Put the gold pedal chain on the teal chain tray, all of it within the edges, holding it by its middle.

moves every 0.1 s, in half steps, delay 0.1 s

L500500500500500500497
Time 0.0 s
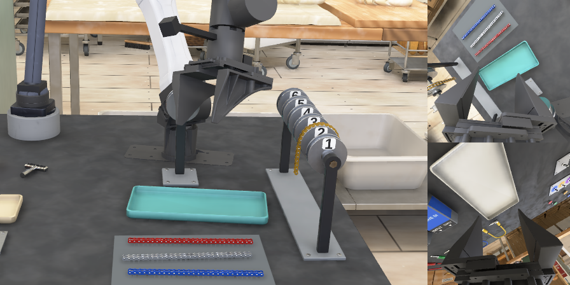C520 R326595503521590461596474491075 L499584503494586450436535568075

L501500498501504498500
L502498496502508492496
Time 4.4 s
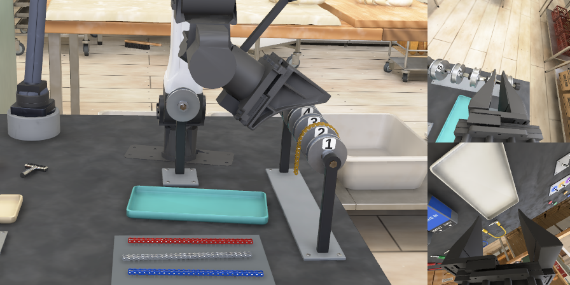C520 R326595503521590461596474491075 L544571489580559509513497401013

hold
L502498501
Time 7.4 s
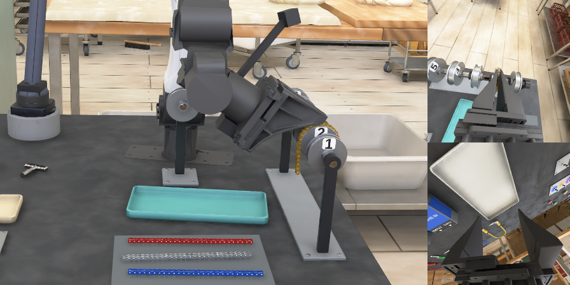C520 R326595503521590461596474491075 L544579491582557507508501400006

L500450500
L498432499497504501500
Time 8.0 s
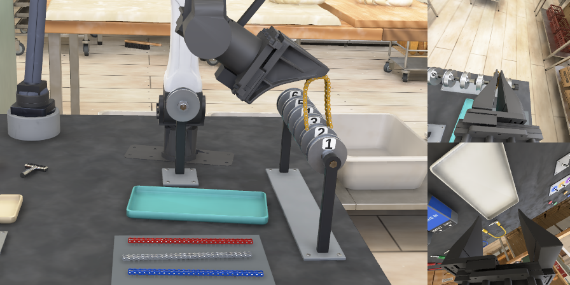C520 R326595503521590461596474491075 L542560491582557505506501400006

L419492544496520500500
L418540542495516509500
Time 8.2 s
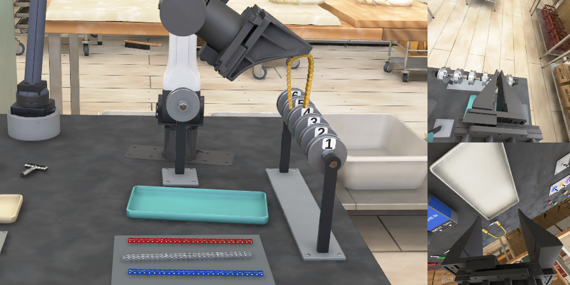C520 R326595503521590461596474491075 L535556495582557500500499400006

L428572536497508519500
L443594528502498526500
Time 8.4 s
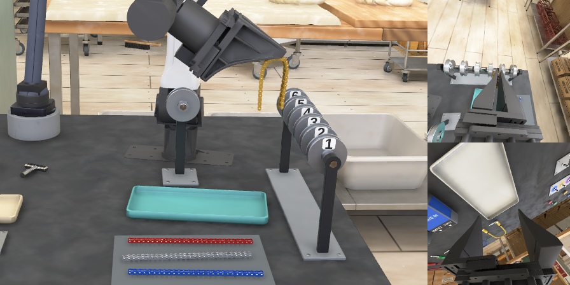C520 R326595503521590461596474491075 L527561499580560495495498400006

L457600520504490530500
L473598512503490527500
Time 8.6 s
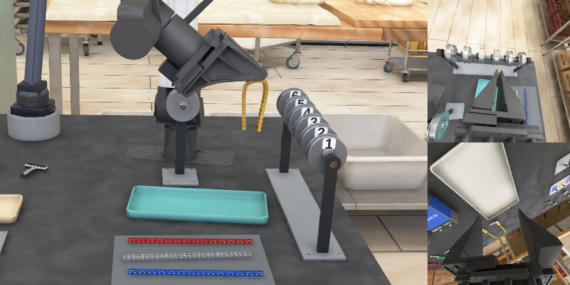C520 R326595503521590461596474491075 L521570501574568497497499400006

L484592507501496523500
L489578503500502516500
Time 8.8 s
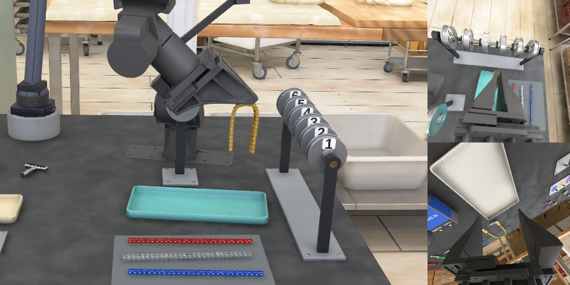C520 R326595503521590461596474491075 L519578502569573500500500400006

L495562502500504509500
L499542502500502504500
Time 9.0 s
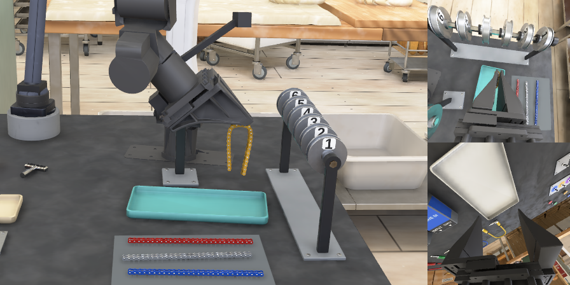C520 R326595503521590461596474491075 L518586503564577500500500400006

L501530503
L501518503
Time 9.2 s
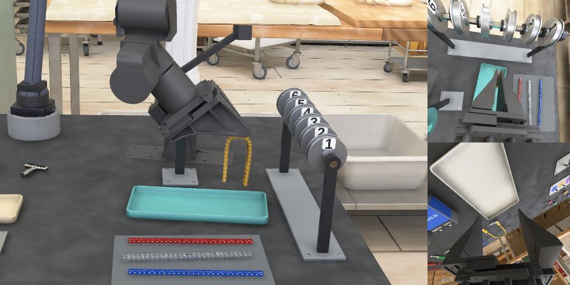C520 R326595503521590461596474491075 L518591503562578499499500400006

L501512503502500501500
hold
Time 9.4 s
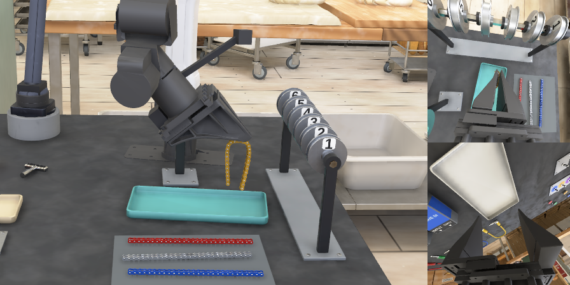C520 R326595503521590461596474491075 L518593503562578499499499400006

hold
hold
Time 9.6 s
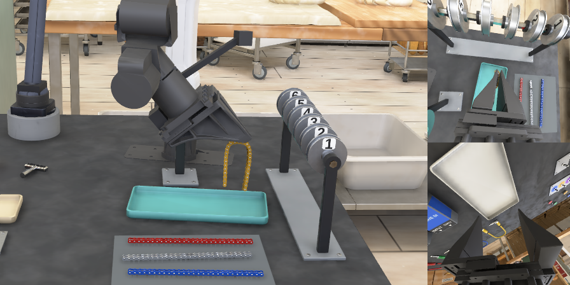C520 R326595503521590461596474491075 L518593503562579499499500400006

hold
hold
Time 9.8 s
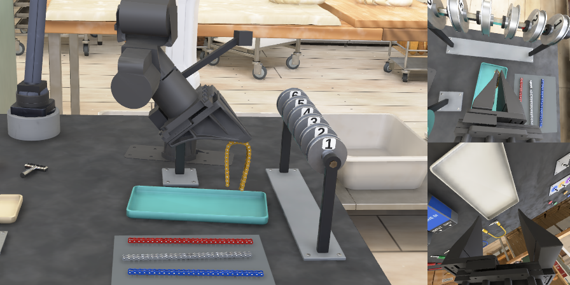C520 R326595503521590461596474491075 L518593503562579499499500400006

hold
hold
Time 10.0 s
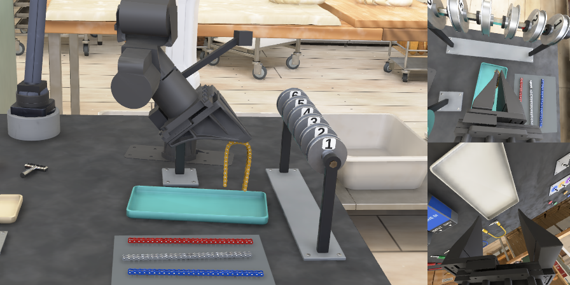C520 R326595503521590461596474491075 L518593503562579499499500400006

hold
hold
